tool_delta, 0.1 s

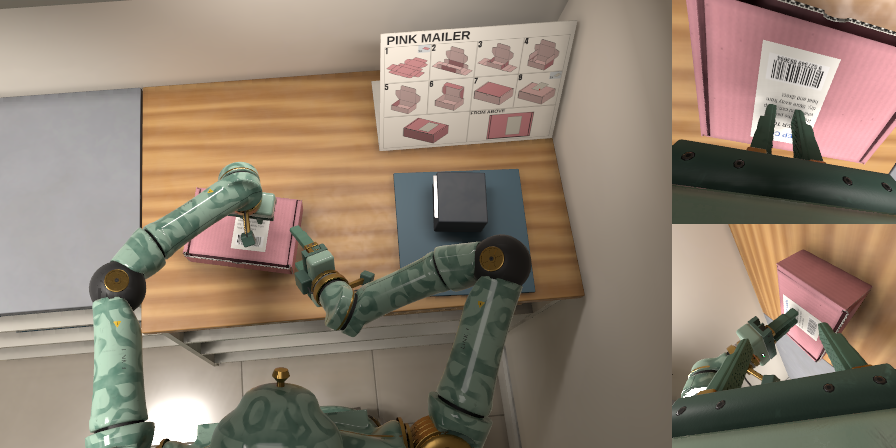R -66 1277 365, -45 54 71, 8 82 -57, 79. L -173 1369 463, 0 100 4, -99 0 12, 20. Base. Camera 2306, 1 95 31, 100 -1 0

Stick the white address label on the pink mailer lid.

R500500500500500500500 L510500505500500500500 B500500500
